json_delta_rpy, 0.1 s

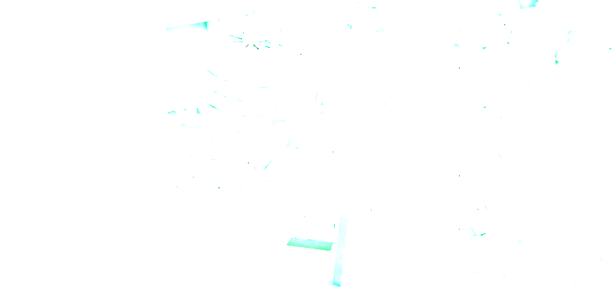R 431 -89 179, 0 0 -100, 0 -100 0, 128. L 331 335 110, 0 0 -100, -89 -45 0, 17. Base. Camera -231 837 403, 73 -58 -36, -62 -79 1

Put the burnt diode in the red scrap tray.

{"left": {"position": {"x": -0.3, "y": 0.1, "z": -4.7}}}
